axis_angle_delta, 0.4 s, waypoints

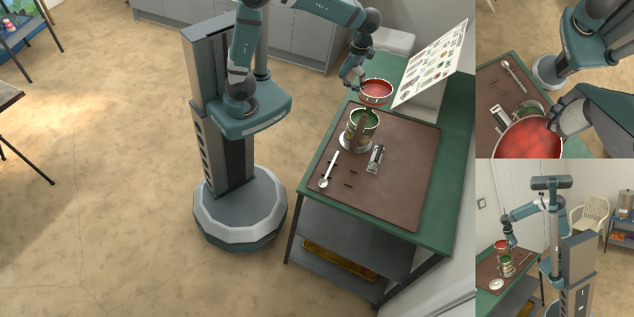R 306 340 1079, 47 37 -80, -63 -49 -60, 1, tips 15 38 124, 21 53 125, 4 55 125. Base. Camera 844 -477 1841, -53 30 -79, 54 84 -4

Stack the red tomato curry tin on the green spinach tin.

position: -0.2 0.1 -1.2; rotation: -0.72 0.44 -0.54 3.9; gripper: 0.0; thumb: 0.2 1.2 -0.4; index: -0.1 -0.8 -0.3; middle: 0.0 -0.6 -0.3
